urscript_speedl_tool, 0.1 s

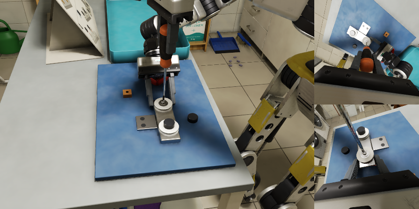R 25 498 597, 12 63 -77, -99 1 -15, 48. L 29 316 579, -1 100 0, -46 0 89, 29. Camera 530, 2 65 76, 100 -2 0

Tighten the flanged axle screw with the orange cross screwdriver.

speedl(in_tool([0.000, 0.000, 0.000, 0.00, 0.00, 0.00]), a=5) # right
rq_move(168) # right
speedl(in_tool([0.000, 0.000, 0.000, 0.01, 0.01, -2.01]), a=5) # left
rq_move(211) # left
